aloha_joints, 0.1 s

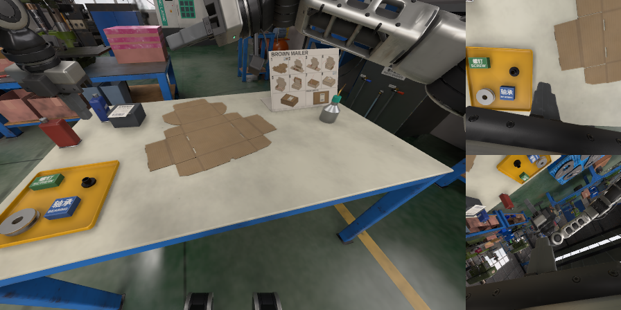R joints 104 22 -84 77 -27 48 -38, 477 106 406, -9 96 -28, -97 -1 26, 0. L joints 131 58 -123 85 104 -86 25, 495 388 251, 17 5 -98, 5 -100 -4, 0. Torso joints 336. Base. Head 0 43. Camera 123 0 449, 73 0 -68, 0 -100 0
[2.285, 1.016, -2.154, 1.491, 1.807, -1.507, 0.428, 0.00, 1.810, 0.383, -1.463, 1.339, -0.468, 0.844, -0.669, 0.00, 0.336, 0.000, 0.000, 0.000, -0.001, 0.749]

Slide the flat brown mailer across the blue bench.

[2.249, 0.990, -2.148, 1.475, 1.788, -1.458, 0.441, 0.01, 1.785, 0.395, -1.474, 1.326, -0.399, 0.681, -0.479, 0.00, 0.336, 0.000, 0.000, 0.000, 0.001, 0.748]
